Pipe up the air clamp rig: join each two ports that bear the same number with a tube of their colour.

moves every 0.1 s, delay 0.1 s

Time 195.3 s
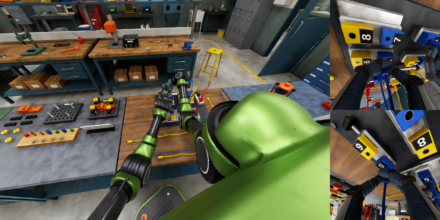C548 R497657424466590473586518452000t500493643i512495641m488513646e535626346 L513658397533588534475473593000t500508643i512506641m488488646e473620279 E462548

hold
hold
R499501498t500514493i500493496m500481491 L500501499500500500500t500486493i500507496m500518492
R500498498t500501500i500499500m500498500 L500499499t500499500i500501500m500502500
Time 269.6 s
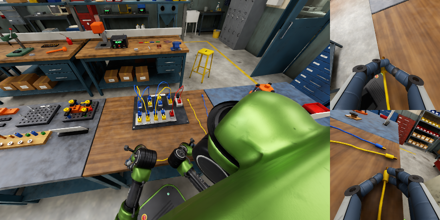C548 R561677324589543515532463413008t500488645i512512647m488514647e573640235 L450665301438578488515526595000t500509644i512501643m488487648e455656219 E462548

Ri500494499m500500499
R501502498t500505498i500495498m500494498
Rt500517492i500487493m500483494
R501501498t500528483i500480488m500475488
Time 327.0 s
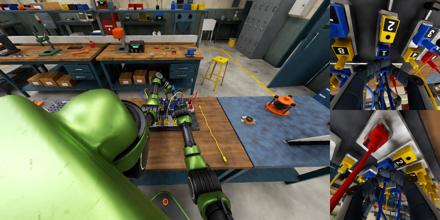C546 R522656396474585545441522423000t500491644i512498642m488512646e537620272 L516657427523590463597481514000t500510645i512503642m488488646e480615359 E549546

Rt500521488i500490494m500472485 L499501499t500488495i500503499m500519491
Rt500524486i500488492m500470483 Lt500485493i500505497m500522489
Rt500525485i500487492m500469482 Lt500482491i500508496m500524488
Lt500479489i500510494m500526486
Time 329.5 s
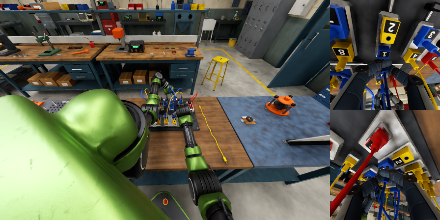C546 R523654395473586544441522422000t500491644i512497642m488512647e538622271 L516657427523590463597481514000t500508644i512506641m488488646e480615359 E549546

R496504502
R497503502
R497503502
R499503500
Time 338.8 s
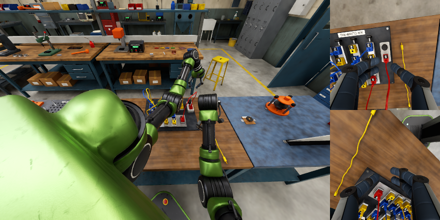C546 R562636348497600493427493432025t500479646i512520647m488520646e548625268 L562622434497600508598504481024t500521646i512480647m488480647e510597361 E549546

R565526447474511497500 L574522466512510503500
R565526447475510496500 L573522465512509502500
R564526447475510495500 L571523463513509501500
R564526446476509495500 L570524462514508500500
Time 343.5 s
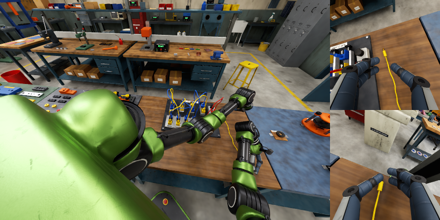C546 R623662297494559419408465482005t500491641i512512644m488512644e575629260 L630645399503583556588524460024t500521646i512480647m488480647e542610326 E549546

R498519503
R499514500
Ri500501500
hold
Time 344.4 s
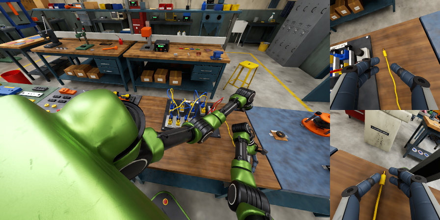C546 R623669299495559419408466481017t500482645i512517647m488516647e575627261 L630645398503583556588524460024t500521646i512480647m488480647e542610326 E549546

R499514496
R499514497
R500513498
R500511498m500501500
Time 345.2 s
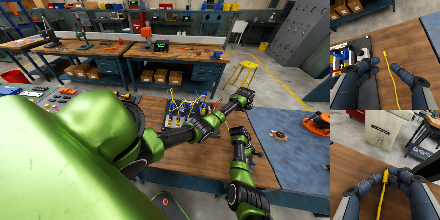C546 R623677299495559419408466481015t500484645i512516647m488516647e575627262 L630645399503583556588524460024t500521646i512480647m488480647e542610326 E549546

Rt500498501
Rt500497502
Rt500496502
Rt500495502
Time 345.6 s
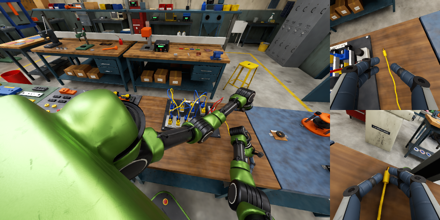C546 R624677299496559419408467481013t500486644i512516647m488516647e575626262 L631645399503583556588524460024t500521646i512480647m488480647e543609327 E549546

Rt500494502
Rt500502501i500494500m500495500 Lt500496499i500503499m500503499
R497503498 Lt500486494i500511496m500511496
R497502498t500503501i500494500m500495500 Lt500494498i500505499m500505499
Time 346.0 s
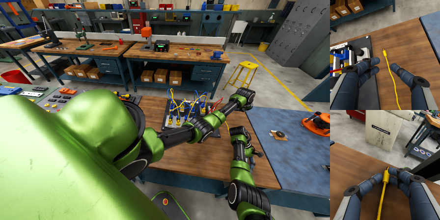C546 R624677299496559419408467481010t500487645i512514647m488515647e575626262 L631645399503583556588524460020t500519645i512481646m488481646e543609327 E549546

Rt500498501i500494500m500499500 Lt500486494i500512496m500511496
Ri500494499 Lt500501501i500500501m500500501
Rt500501500i500499499m500497499 Lt500507503i500495502m500495502
R498502498t500513494i500492495m500488495 Lm500493503
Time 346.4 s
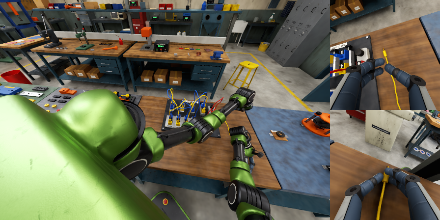C546 R623677299496559419408467481006t500488645i512507647m488514647e575626262 L630645399503583556588524460003t500509642i512490644m488489644e542609327 E549546

Rt500525487i500483491m500479490
R499500498t500530480i500478487m500472485
R499495498t500526483i500483490m500471485
R499488498503501500500t500524484m500470484 L499500498501500500500
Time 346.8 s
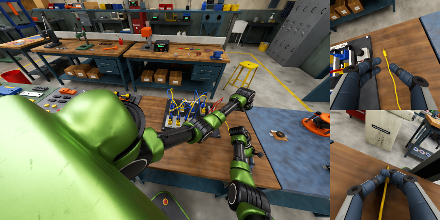C546 R623677299495559419408466481000t500494642i512498642m488514647e575626262 L630645399503583556588524460017t500518645i512483646m488483647e542609327 E549546

R500478497508501500500t500521487i500488493m500471485 L499500496504499500500
R500473494516502500500t500516492i500492496m500475488 L498503492507499500500
R500473489525503500500t500510496i500497499m500479491 L498506488511499499500
R500476485532502500500t500508497i500498499m500481491 L497512483515499499500
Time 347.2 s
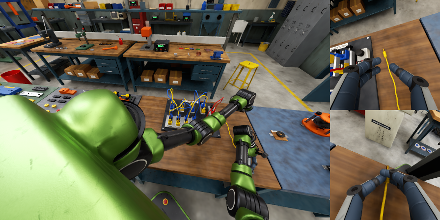C546 R623671298494567426408468478000t500494642i512498642m488514647e574630258 L630646397502580559589526462017t500518645i512483646m488483647e542611325 E549546

R500479483536501499500t500512494i500495497m500478490 L497516477518499499500
R499482483537499498500t500516492i500492496m500476489 L496521472520500499500
R499484483537499496500t500519489i500490494m500474487 L495524468522500499500
R498486484536499495500t500521487i500488493m500471485 L494528468523501498500
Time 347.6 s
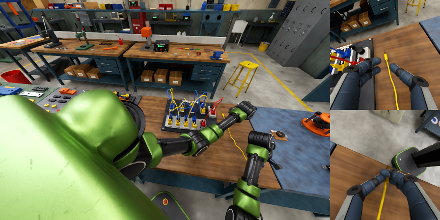C546 R623666295494589454407478470000t500493643i512499642m488514647e571642243 L630650392502569572589531467017t500518645i512483646m488483647e538623316 E549546

R497488486534499495500t500520488m500472485 L494531470522501498500
R497490489528499496500t500514493i500493496m500476488 L495533475518501499500
R497492493520499498500t500508497i500498499m500480491 L496534483513501499500
R498495496512500499500t500506498i500499500m500482492 L498531490
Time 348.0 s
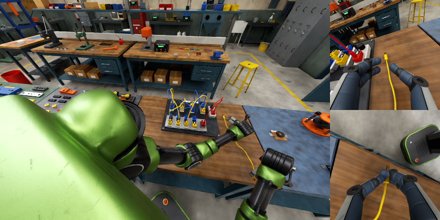C546 R623662291500600495407498463000t500494642i512498642m488514647e566651228 L628661382504548588590537475017t500518645i512483646m488483647e531635305 E549546

L498524496504501500500
Rt500508497 L499514498
hold
hold
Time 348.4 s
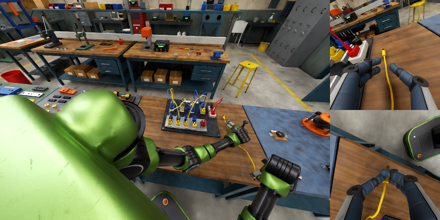C546 R623661291500600502407501463000t500493644i512499643m488514647e565652223 L628669381505544590589538476017t500518645i512483646m488483647e529637303 E549546

hold
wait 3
L499499500
R498499500 L499499501
hold
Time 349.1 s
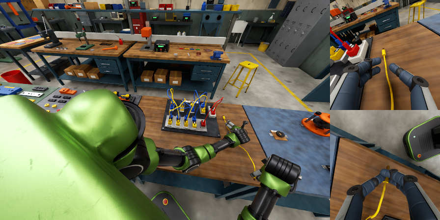C546 R623661291500600502407501463000t500493644i512499643m488514647e565652224 L628669381505544590589538476017t500518645i512483646m488483647e529637303 E549546

hold
R499500500i500497499m500481492
hold
hold
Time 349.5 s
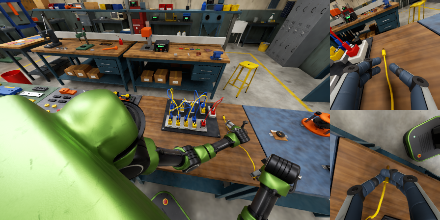C546 R623661291500600502407501463000t500492644i512499643m488513647e565652224 L628669381505544590589538476017t500518645i512483646m488483647e529637303 E549546

L499500506t500498500i500502500m500502500
L500502515t500492497i500506498m500507498
L500503527500502499500t500497499i500503499m500503499
L500505536t500502501i500499500m500499500
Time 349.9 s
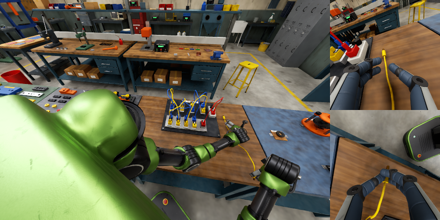C546 R623661291500600502407501463000t500492644i512499643m488513647e565652224 L628669383505544590589538476013t500515645i512485646m488485646e529637304 E549546

L500505541500503499500i500497501
L500506541500503500500
L500506534500503500500
L500507525
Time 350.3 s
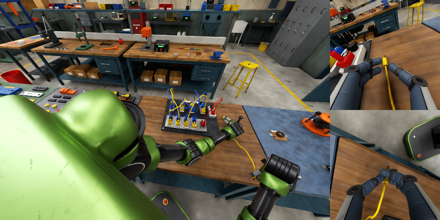C546 R623661291500600502407501463000t500492644i512499643m488513647e565652224 L629671395508544590589538474015t500517645i512485646m488485646e531632310 E549546

L499509514
L500510506
L499511501
L499510499
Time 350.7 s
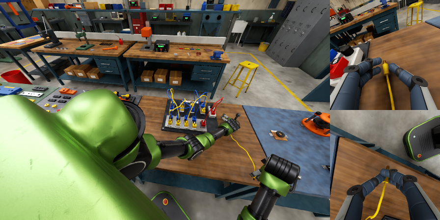C546 R623661291500600502407501463000t500492644i512499643m488513647e564653223 L629674402509544589588538472015t500517645i512484646m488485646e533629314 E549546

L499509499
L499507499
Rm500481491
hold
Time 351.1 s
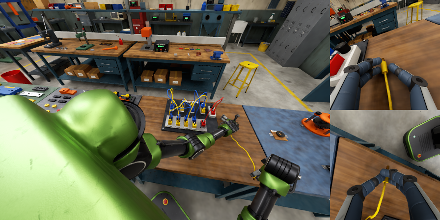C546 R623661291500600502407501463000t500492644i512499643m488513647e565653224 L629677402510543590589537472014t500516645i512484646m488485646e534628315 E549546

hold
L497504499t500503501
hold
L497504499499500501500t500499501i500503500m500503500
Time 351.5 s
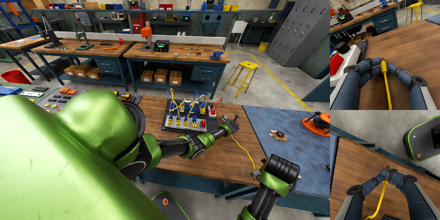C546 R623661291500600502407501463000t500492644i512499643m488513647e565652224 L629677402510543590589537472013t500515645i512484646m488485646e535627315 E549546

L497505499t500497501i500504500m500504500
Li500504500
Lt500496500i500504500m500499500
L496505500t500502500i500504500
Li500504500
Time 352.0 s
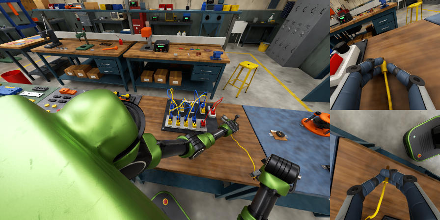C546 R623661291500600502407501463000t500492644i512499643m488513647e565652224 L630678402510543590588537472007t500511645i512488646m488486647e535627315 E549546

Li500505500
Li500505500
L497504499t500502501i500500499
L497500499t500490496i500508496m500510497
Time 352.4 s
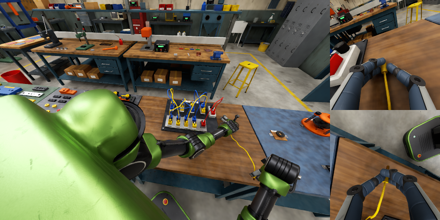C546 R623661291500600502407501463000t500492644i512499643m488513647e565652224 L630678402510543590589537472005t500512644i512493647m488485646e535627316 E549546

L497495500t500478489i500516491m500519492
R499498501 L497483501499499500500t500472482i500522487m500526487
R496497504501499500500 L498468503498498499500t500478486i500515491m500525488
R491493511503497500500t500509497m500480490 L499453508494495498500t500484491i500510495m500522490
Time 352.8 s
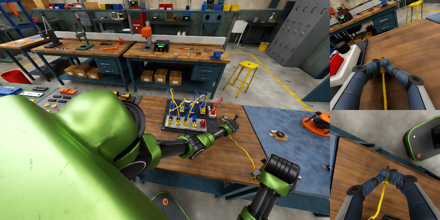C546 R623661291500600502407501463000t500492644i512499643m488513647e564652224 L629677402509544589588538472000t500507643i512501643m488485646e534628315 E549546

R484488520506494500500 L499443515489491496500t500491496i500505498m500518492
R476482531510491501500 L498437523483485494500t500494499i500502500m500516494
R469478541513489501500 L494436528478481492500t500493498m500515494
R464474547514488502500 L488437532475479490500t500492497
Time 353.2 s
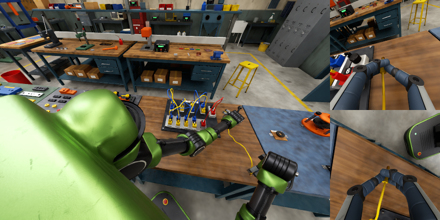C546 R620659295500600506408503460000t500492645i512498643m488512647e564652225 L629663405505551586591533475000t500507642i512501643m488485647e536624318 E549546

R461472551515488502500 L481439533473479489500t500490496i500504498m500515494
R459470553515487503500 L472442533473479487500
R457470555516487503500 L464445533473480486500
R456469557516487503500 L455449533473481484500
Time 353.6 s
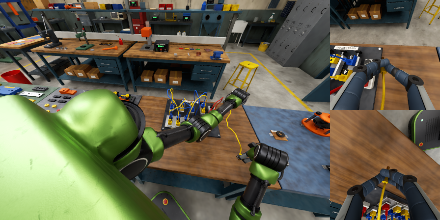C546 R608651311497598521414508449000t500491645i512498643m488512647e563650231 L625643415494573568598517490000t500508643i512501643m488485647e541608330 E549546

R454470558516487503500t500514494i500495497m500479489 L449454533473482483500
R453471559515486503500t500517492i500492496m500476488 L442461530473482483500
R452473559514486503500t500520489i500490494m500474486 L437469527473482483500
R452476558513486503500t500522487i500488493m500471484 L432479523473482483500
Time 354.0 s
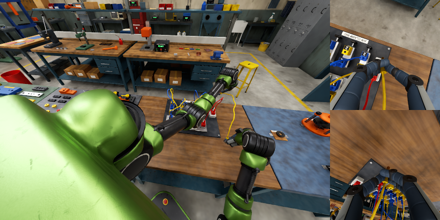C546 R594641331489592536423515438000t500492645i512498643m488512646e562647239 L611628426497591542600499509000t500507643i512501643m488485647e534600343 E549546

R453479557512487502500t500525483i500485491m500484492 L429487519474481482500t500489495i500505497m500517493
R454484554510487502500t500526482i500484490m500485493 L429498514475481482500t500491496i500504498m500516494
R462489544507489502500t500525483 L440505508479483485500
R477495527i500484490 L462505503486490491500t500490495i500505498m500517493
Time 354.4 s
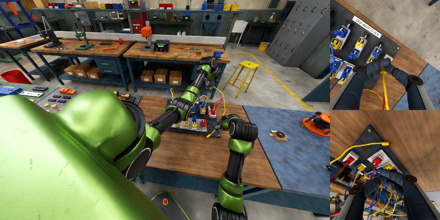C546 R576633353479586547434523429000t500498642i512498642m488500642e559642248 L586621433513599510592484536000t500507643i512501643m488485647e520602353 E549546

Rm500484491 L484502499493495496500t500491496i500504498m500516493
R499499501
Rt500520486i500486492m500486492 Lm500517493
R500499498501500500500t500515491i500491496m500491496 L500499498
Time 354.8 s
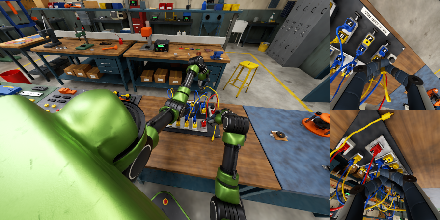C546 R571632360475584548438524425000t500499642i512498642m488500642e559640251 L577623434521598499587482546000t500507643i512501643m488485647e514605355 E549546

Rt500509494i500496498m500496498
Rt500503498i500500501m500501501
Rt500497500i500505502m500505502
Rt500496501i500507503m500507503
